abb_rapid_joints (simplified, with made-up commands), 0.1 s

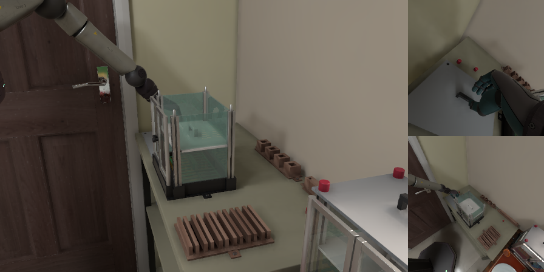R joints -50 80 -31 66 13 10 38, 644 321 64, 0 0 -100, 100 0 0, 21, tips 15 29 124, 21 65 125, 4 65 125, -12 65 122, -28 67 109. Torso joints 838. Base. Camera 396 -945 506, 27 89 -35, 96 -30 -1
MoveAbsJ [-49.9,79.6,-30.6,66.1,13.3,10.2,38.4], v10, fine, tool0;
g_MoveTo 20.8;
Set_thumb [14.9,29.1,124.2];
Set_index [20.9,64.9,125.1];
Set_middle [4.0,64.9,125.1];
Set_ring [-12.3,65.5,121.8];
Set_little [-28.0,67.0,109.1];
Set_torso [838.4];
Set_base [0.0,0.0,0.0];

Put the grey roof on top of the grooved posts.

MoveAbsJ [-50.6,83.0,-32.0,64.4,14.2,9.4,40.3], v150, fine, tool0;
g_MoveTo 21.1;
Set_thumb [15.0,28.8,124.3];
Set_middle [4.0,65.0,124.6];
Set_ring [-12.3,66.0,121.8];
Set_little [-27.9,67.7,109.1];
Set_base [0.2,0.0,0.0];
